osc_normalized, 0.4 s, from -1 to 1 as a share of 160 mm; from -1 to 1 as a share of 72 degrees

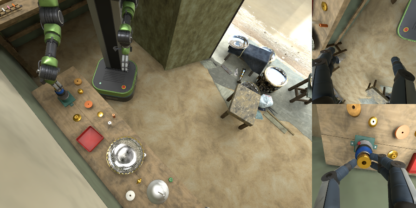R 614 -145 183, 0 0 -100, 39 92 0, 27, tips 0 -24 145, 12 21 146, -12 21 147. L 329 246 157, 43 4 -90, -90 -9 -43, 126, tips 0 75 145, 12 -74 147, -12 -74 147. Base. Camera 1081 479 1226, -41 2 -91, -14 99 9

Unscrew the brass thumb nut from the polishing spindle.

[0.000, 0.001, 0.003, 0.002, -0.002, 0.632, 0.84, 0.000, 0.084, -0.037, 0.000, -0.067, -0.028, 0.000, -0.067, -0.024, -0.002, -0.001, 0.001, 0.000, 0.000, 0.000, -1.00, 0.000, 0.000, 0.000, 0.000, 0.000, 0.000, 0.000, 0.000, 0.000, 0.000, 0.000, 0.000]
